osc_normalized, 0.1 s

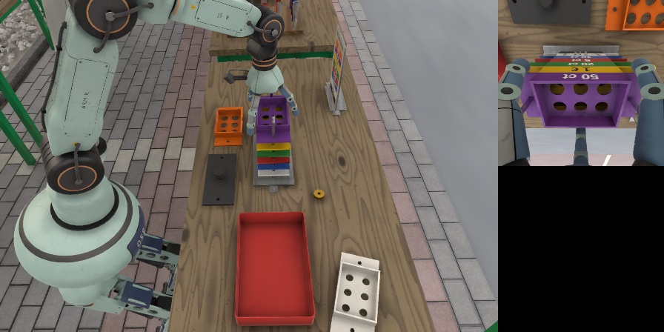R 408 219 187, 0 0 -100, 50 87 0, 142, tips 0 -82 147, 71 41 147, -71 41 147. Base. Camera 406 -568 823, -5 68 -73, 100 1 -5

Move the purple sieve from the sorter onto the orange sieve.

[0.000, 0.000, 0.000, 0.000, 0.000, 0.000, -0.78, 0.000, 0.037, 0.000, -0.031, -0.016, 0.000, 0.033, -0.018, 0.000, 0.000, 0.000, 0.000]
